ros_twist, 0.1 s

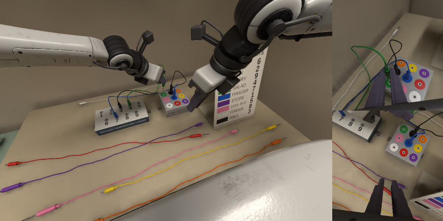R 358 -201 1021, 25 9 -96, 35 -94 0, 18. L 562 -155 999, 43 -56 -71, -79 -61 0, 12. Base. Camera 143 -26 1303, 61 -22 -76, -34 -94 0

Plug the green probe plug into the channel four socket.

right_twist: {linear: {x: 0.000, y: 0.000, z: 0.000}, angular: {x: 0.00, y: 0.00, z: 0.00}}
right_gripper: {position: 0.018}
left_twist: {linear: {x: 0.000, y: 0.000, z: 0.000}, angular: {x: 0.00, y: 0.00, z: 0.00}}
left_gripper: {position: 0.000}
cmd_vel: {linear: {x: 0.000, y: 0.000}, angular: {z: 0.00}}
